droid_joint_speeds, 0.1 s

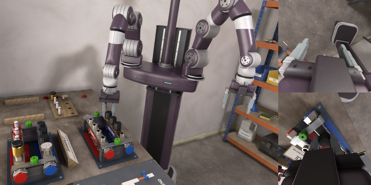R joints -6 17 52 93 0 18 163, 383 -156 99, 0 0 -100, -38 92 0, 34. L joints 52 10 17 124 0 28 -52, 242 417 226, 0 0 -100, 0 -100 0, 94. Torso joints 768. Base. Camera 1235 276 600, -88 -30 -36, -35 93 10

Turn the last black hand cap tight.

[0.00, 0.00, 0.00, 0.00, 0.00, 0.00, 0.00, 0.68, 0.00, 0.00, 0.00, 0.00, 0.00, 0.00, 0.00, 0.00, 0.000, 0.000, 0.000, 0.00]
